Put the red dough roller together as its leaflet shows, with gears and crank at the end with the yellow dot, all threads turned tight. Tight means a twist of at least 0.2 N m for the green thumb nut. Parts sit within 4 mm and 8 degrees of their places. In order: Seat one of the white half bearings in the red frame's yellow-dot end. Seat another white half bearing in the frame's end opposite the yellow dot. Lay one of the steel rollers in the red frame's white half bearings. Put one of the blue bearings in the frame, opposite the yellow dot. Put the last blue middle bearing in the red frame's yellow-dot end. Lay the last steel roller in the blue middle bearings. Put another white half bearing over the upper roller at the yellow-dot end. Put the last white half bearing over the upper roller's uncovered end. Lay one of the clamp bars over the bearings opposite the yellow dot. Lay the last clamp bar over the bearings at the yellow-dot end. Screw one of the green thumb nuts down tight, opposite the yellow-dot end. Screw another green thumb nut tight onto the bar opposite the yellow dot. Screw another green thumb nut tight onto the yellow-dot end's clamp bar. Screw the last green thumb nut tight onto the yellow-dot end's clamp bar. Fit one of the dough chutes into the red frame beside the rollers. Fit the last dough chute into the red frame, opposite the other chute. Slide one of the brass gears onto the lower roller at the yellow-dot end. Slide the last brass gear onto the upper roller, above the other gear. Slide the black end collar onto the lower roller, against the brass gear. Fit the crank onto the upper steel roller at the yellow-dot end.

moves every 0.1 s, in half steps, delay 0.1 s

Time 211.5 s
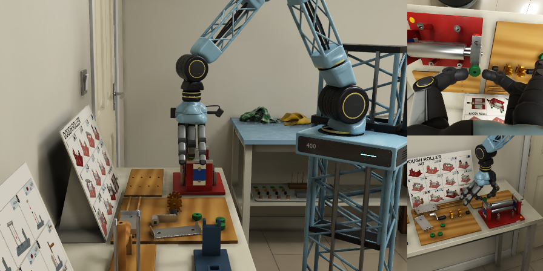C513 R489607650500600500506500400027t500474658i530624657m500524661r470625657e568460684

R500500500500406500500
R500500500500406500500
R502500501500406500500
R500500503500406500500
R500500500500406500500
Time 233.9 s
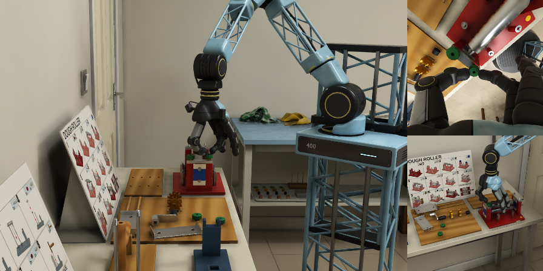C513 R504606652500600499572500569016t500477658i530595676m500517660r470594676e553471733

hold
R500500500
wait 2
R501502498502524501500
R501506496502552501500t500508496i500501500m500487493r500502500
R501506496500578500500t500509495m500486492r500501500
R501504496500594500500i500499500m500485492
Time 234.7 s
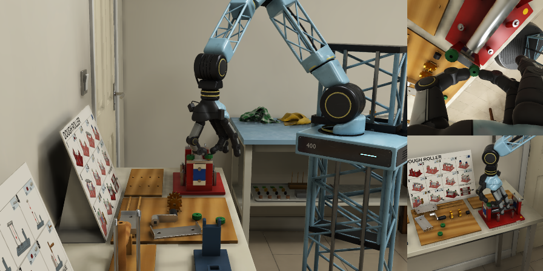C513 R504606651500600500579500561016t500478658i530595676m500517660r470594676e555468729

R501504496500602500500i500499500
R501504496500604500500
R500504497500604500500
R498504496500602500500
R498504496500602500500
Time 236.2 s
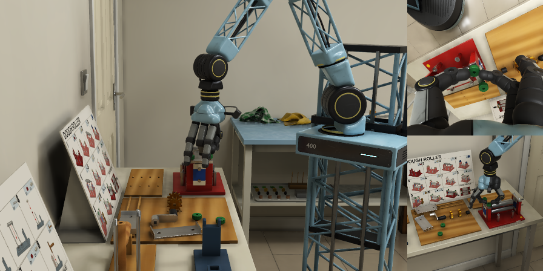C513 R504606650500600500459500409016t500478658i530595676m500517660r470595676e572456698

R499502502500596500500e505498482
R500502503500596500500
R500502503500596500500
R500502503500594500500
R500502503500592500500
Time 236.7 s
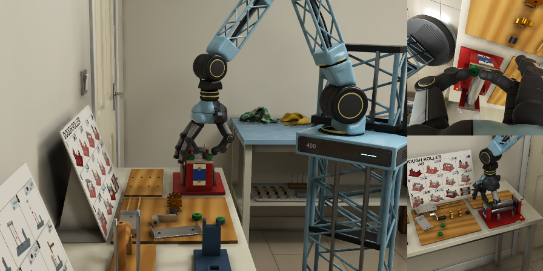C513 R503606651500600500402500482016t500478658i530595676m500517660r470595676e574455692

R502502501500592500500
R503502502500592500500
R503502502500592500500
R504502501501592498500
R504502501501592498500e506502485
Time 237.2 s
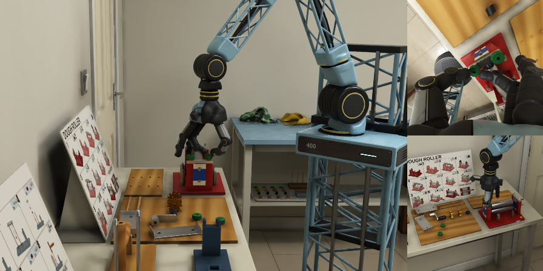C513 R503606651500600499421500561016t500478658i530595676m500517660r470595676e577455687

R503502500500592500500
R503502500500590500500
R504502498500590500500
R504502498501592498500
R504502498500592500500
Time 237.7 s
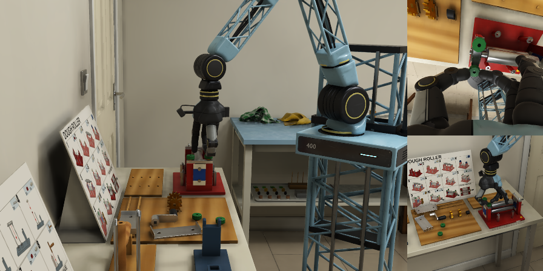C513 R503606651500600500484501599016t500478658i530595676m500517660r470595676e579455682

R502502497500592500500
R502502497500592500500
R502502497501586498500m500486493r500499500e504502483
R502502497501562498500
R501502496500536500500
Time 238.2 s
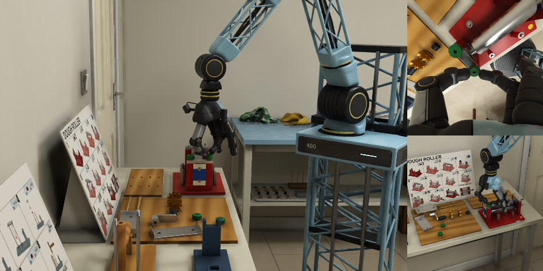C513 R504606651500600500568500573016t500478658i530595676m500517660r470595676e582455677

R501502496500524500500
R501502496500520500500
R501502496500520500500
R501502496500520500500
R501502496500520500500
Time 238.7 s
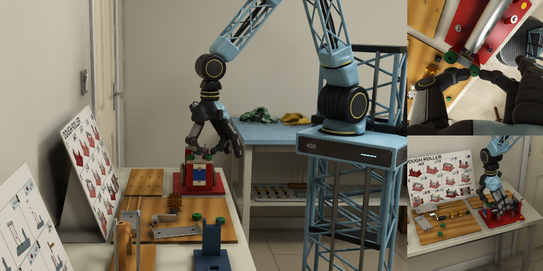C513 R504606651500600500584500555016t500478658i530595676m500517660r470594676e582455676

R500502497500520500500
R500502497500520500500
R500502497500520500500e508504471
R500502497500520500500e515506454
R501502496500520500500t500505498m500493497e518510447
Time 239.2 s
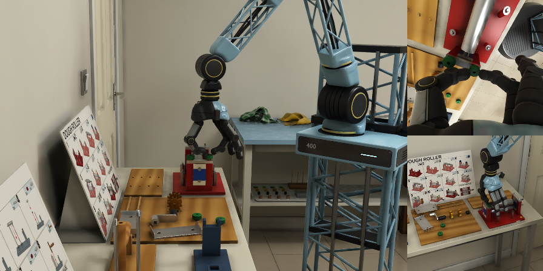C513 R504606651500600500593500536016t500478658i530595676m500517660r470594676e583456673

R500502497500522500500t500501500m500499500e519512445
R500502497500522500500t500499500m500501500e520514440
R500502497502522501500e519516438
R500502497502522501500t500498500m500501500e522520437
R500500500500520500500t500498500i500502499m500502500r500502499e518518447
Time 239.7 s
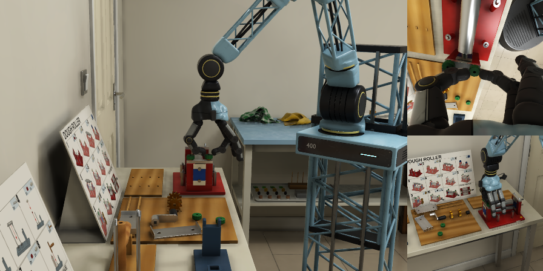C513 R504606651500600500599500517018t500478658i530595676m500518660r470594676e589458659

Rt500496500i500504498m500505500r500504498
Rt500497500i500513493r500513494
R500500500i500520489r500519489
Ri500520488r500516490
Ri500514490r500514490
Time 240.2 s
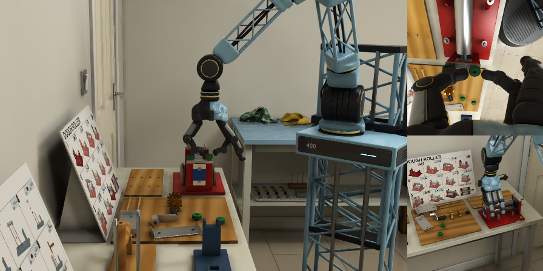C513 R504606651500600500600500508026t500474658i530607670m500523660r470606670e591461652

Ri500509493r500509493
R500500500500480500500r500507495e501502496
R500500500500456500500t500501500r500505497
R500500500500430500500i500505496r500504498
R499500502500412500500r500502498
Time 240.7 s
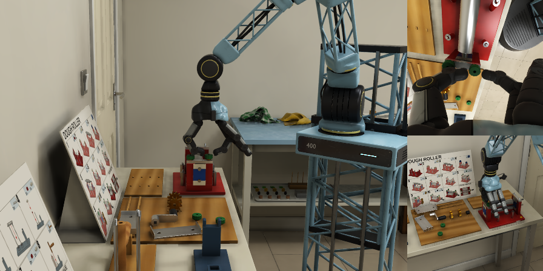C513 R504606651500600500597500523027t500474658i530621660m500524660r470622659e591461652

R499500502500404500500i500502498
R500500500500404500500i500501499r500502498
R500500500499406502500r500505496
R500500500499406502500
R500500500500406500500r500503497
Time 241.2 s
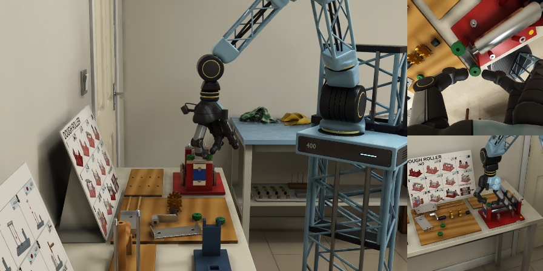C513 R504606651500600500547500588026t500474658i530624657m500524660r470622659e587458661

R500498500500406500500
R500500500498406499500
R500500500498406499500
R500500500500406500500
R500498500499406502500
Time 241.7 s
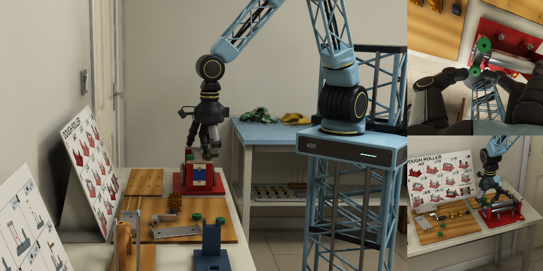C513 R504607651500600500463500593026t500474658i530625657m500524660r470625657e584456669

R500498500500406500500
R499500502500408500500
R498502499500408500500
R500500500500410500500
R500500500500410500500
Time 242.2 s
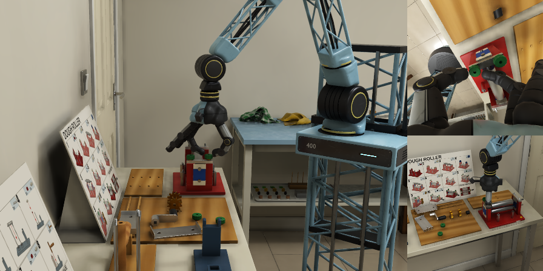C513 R503606651500600500405500533026t500474658i530625657m500524660r470625656e582455675

R500500500498410499500
R500500500498408499500
R500498500500410500500
R500500500500410500500
R501500498500410500500
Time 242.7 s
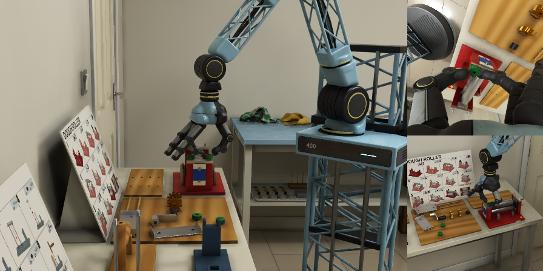C513 R503606651500600500413500452026t500474658i530625657m500524660r470625656e580455680

R500500500500410500500
R502500501500410500500
R502500501498408499500
R500500500498408499500
R500500500500410500500
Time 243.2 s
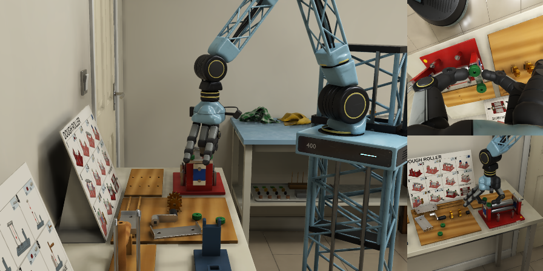C513 R504607651500600500477500403026t500474658i530625657m500524660r470625656e578455685

R501500498500410500500
R502500501500410500500
R499500502500410500500
R500500500500410500500
R500500500500408500500
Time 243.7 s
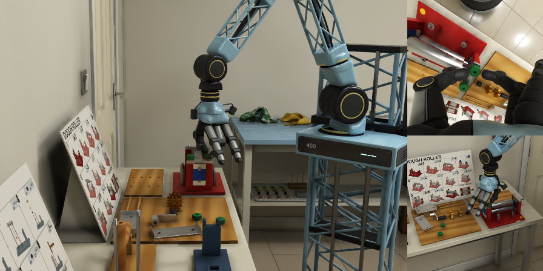C513 R504606651500600500557500418026t500474658i530625657m500524660r470625656e575455690

R502500501500408500500
R502500501498408499500
R500502500498408499500
R499502502499406502500t500502500m500498500
R499500502499406502500t500505500m500495500
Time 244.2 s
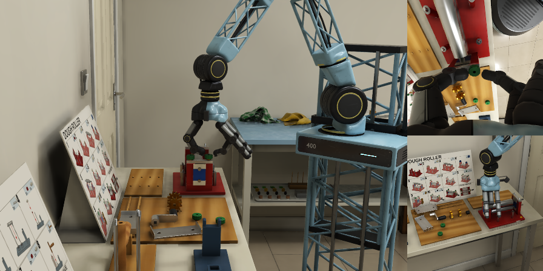C513 R504607651501600500599499489026t500474658i530625657m500524660r470625656e573456696

R500498500500406500500m500495500
R500500500500424500500t500504500m500495500e480510540
R500502500500450500500t500499500m500495500e473514552
R500502503500470500500t500500499i500499500m500496498r500499501e468518560
R500502500500474500500t500504497i500495504m500492496r500494505e465522564
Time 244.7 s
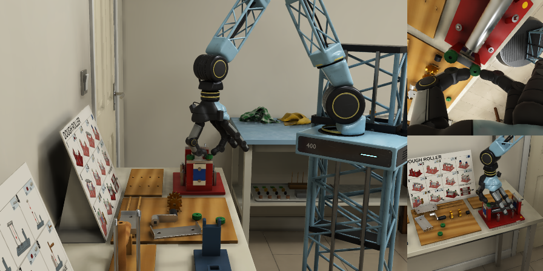C513 R504606651500600500582500558018t500478659i530625657m500519661r470625656e568458705

R498502499498478499500t500508495i500493506m500488493r500493506e467522562
R497500500498488499500i500492506m500487493r500493506
R498500499500502500500t500509496i500492506m500486493r500492506e490508518
R500500500500528500500i500492506r500492506e492506514
R500500500500554500500i500492505r500492506
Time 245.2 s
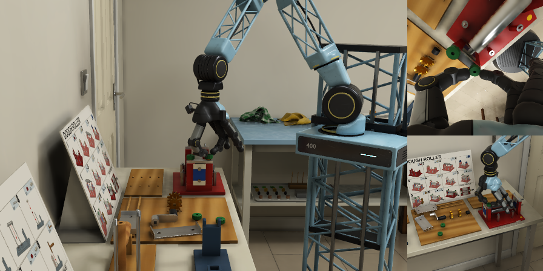C513 R504607651500600500572500569018t500478658i530615664m500519660r470617664e562462716

R500500500500578500500i500492505r500492505e517486465
R500500500500594500500i500492505r500492505
R500500500500600500500i500492505r500492505
R500500500500600500500i500492504r500492504
R500500500500598500500i500493504r500495503
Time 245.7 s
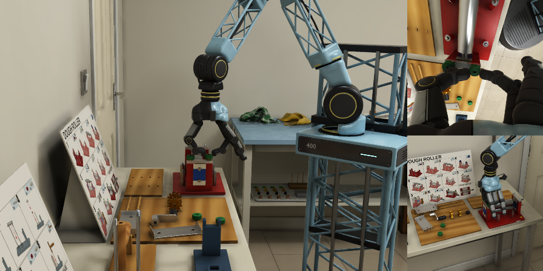C513 R504607651500600500600500506018t500478658i530603672m500519660r470604672e566459710

R500500500500596500500i500494503r500497502
R500500500501596498500r500497501
R500500500501596498500r500499500
R500500500500594500500
R502500501500592500500r500498501
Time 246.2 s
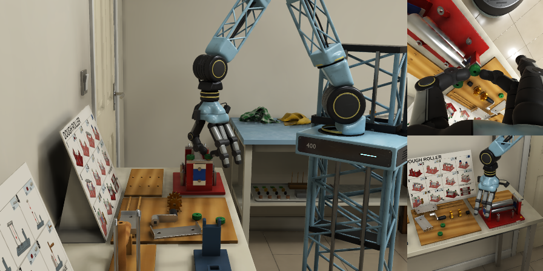C513 R504607651500600500568500426018t500478658i530595676m500519661r470597675e570457701

R502500501500592500500
R503500500500594500500
R503500500500594500500
R503500500500592500500
R501500498500592500500
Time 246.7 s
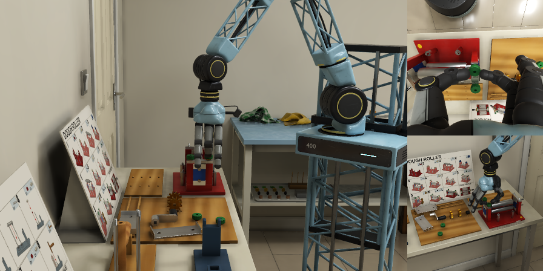C513 R503607651500600500488500401018t500478658i530595676m500519661r470596676e573456694

R501500498500592500500
R501500498500592500500
R501500498500592500500
R501500498500594500500
R501500498500592500500e508500486
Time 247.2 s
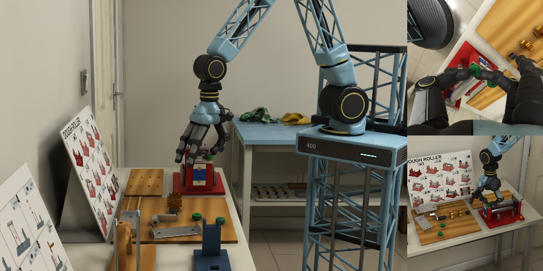C513 R503607651500600500418500443018t500478658i530595676m500519661r470596676e576455688

R501500498500592500500
R501500498500592500500
R501500498500594500500
R500500497500592500500
R500500497500592500500
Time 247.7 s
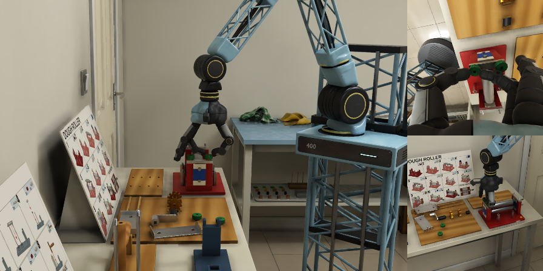C513 R503607651500600499403500525018t500478658i530595676m500519661r470596676e578455684

R500500497502592501500
R500500497503592500500
R500500497501592498500
R500500497500594500500
R500500497500594500500e508500486
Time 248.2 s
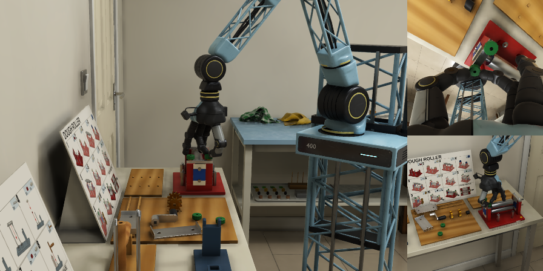C513 R504607651501600500455500589018t500478658i530595676m500519661r470596676e581455678

R498500499500592500500
R498500499500592500500
R498500499502592501500
R498500499502592501500
R498500499500592500500
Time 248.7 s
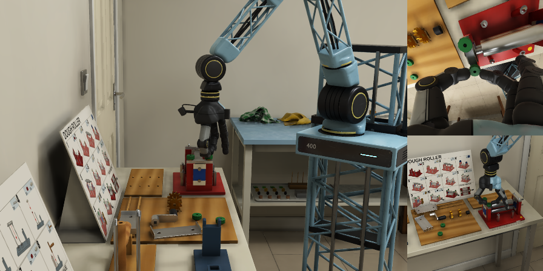C513 R504607651500600499530501596018t500478659i530595676m500519661r470596676e583456673

R500500500500586500500
R500500500501564498500
R500500500501538498500
R500500500500526500500
R500500500500524500500
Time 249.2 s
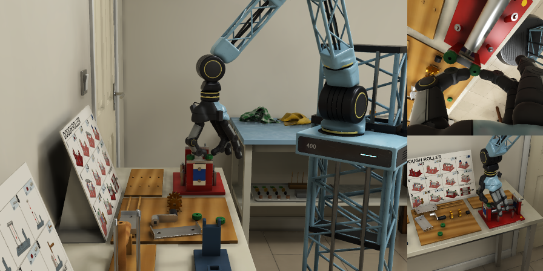C513 R504607651500600500586500551018t500478659i530595676m500519661r470596676e585457668

R500500500500524500500
R500500500500524500500
R500500500500524500500
R500500500501524498500e505504479
R500500500501524498500e511510459
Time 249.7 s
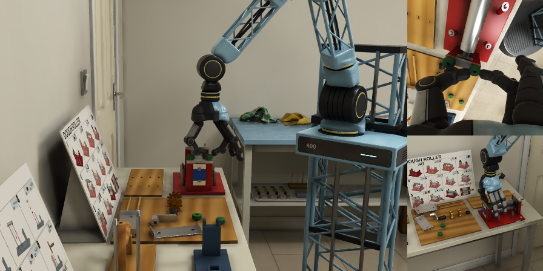C513 R504607651500600499595500530018t500478659i530595676m500519661r470596676e586457666

R502500501500526500500t500505497m500492496e520516440
R502500501500528500500t500501500m500499500e524520431
R502502501500528500500t500499500m500501500e525526425
R500502503503528500500e526532421
R500500500502524501500t500498500m500502500e524534424
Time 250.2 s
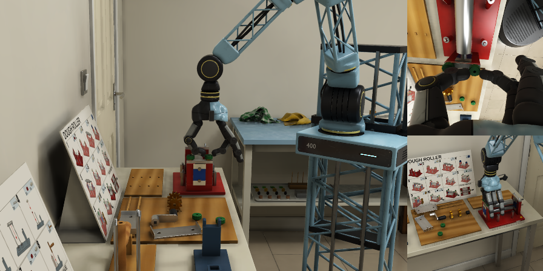C513 R504607651500600499600500507018t500478659i530595676m500519661r470596676e591461651

R498500499500514500500m500502500
R500500500t500496500i500512494m500504500r500512493
Rt500498499i500518490r500517490
Ri500518489m500502499r500520487
R501500498500494500500i500515490r500516489e504504491
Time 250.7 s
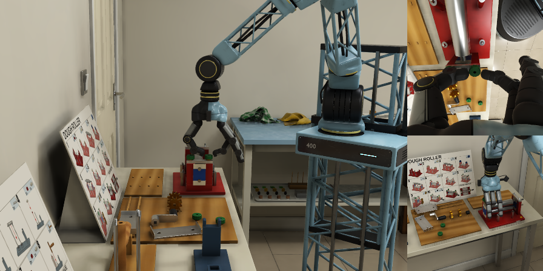C513 R504607651500600500600500495025t500475658i530605672m500523661r470605671e594465642

R499500502500474500500i500513490r500512491e506508485
R499500502500448500500r500508494
R500500500500422500500i500505495
R499500502500406500500r500502498
R500500500499400502500
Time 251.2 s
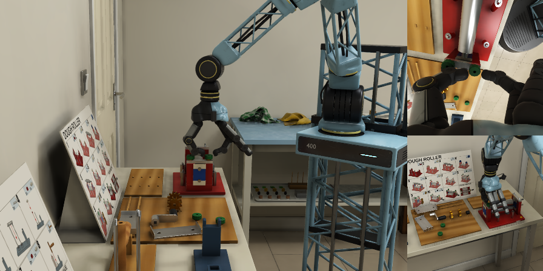C513 R504607651501600500596500530025t500474658i530623659m500523660r470624658e593465643

R501500498499400502500r500501499
R500498500500400500500r500504497
R500498500500402500500i500501500
R498498499500402500500r500502498
R500500500500404500500
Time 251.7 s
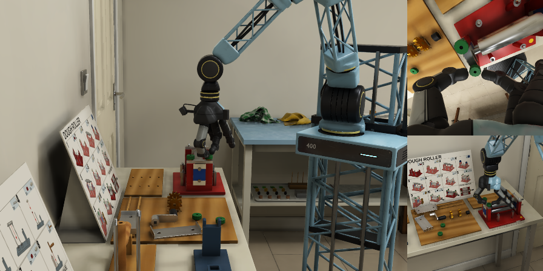C513 R504607651500600500535500594025t500474658i530625657m500523660r470624657e589460656

R500500500498406499500
R500500500497406500500
R499500502499406502500
R500498500500406500500
R501500498500406500500
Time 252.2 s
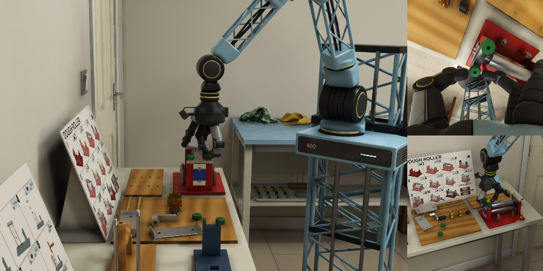C513 R503607651500600500450500586025t500474658i530625657m500523660r470625656e586457665

R500500500500406500500
R499500502500406500500
R498498499498406499500
R500500500498406499500
R500500500500406500500
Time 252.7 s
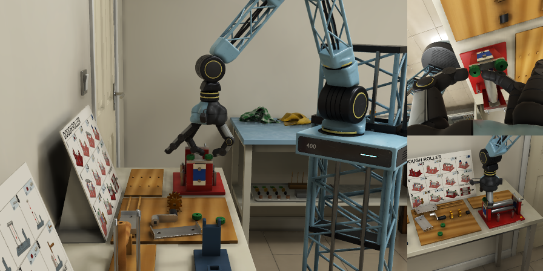C513 R503607651500600500403500526025t500474658i530625657m500523660r470625656e583456672

R500500500500406500500
R501500498500406500500
R502500501500408500500
R500500500500408500500
R500500500498410499500
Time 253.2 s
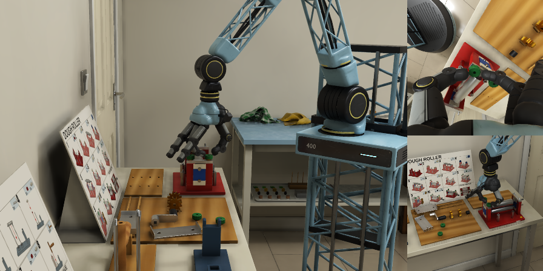C513 R504607651500600500423500436025t500474658i530625657m500523660r470625656e581456677

R500500500498410499500
R502500501500410500500
R502500501500408500500
R500500500500410500500
R500498500500410500500
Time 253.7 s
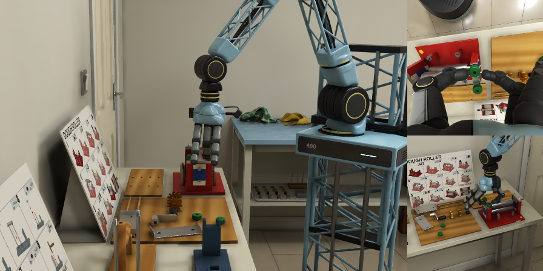C513 R504607651500600500488500401025t500474658i530625657m500523660r470625656e579455683

R501500498500410500500
R500500500498410499500
R499500502498410499500
R499500502500408500500
R502500501499408502500
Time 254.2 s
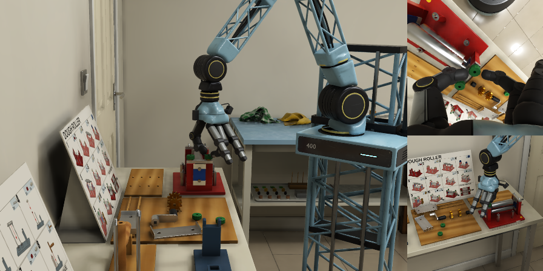C513 R504607651501600500571500430025t500474658i530625657m500523660r470625656e576455688

R502500501500410500500
R502500501500410500500t500501500m500499500
R500500500500408500500t500505500m500495500
R500500500500406500500
R500500500500420500500m500495500
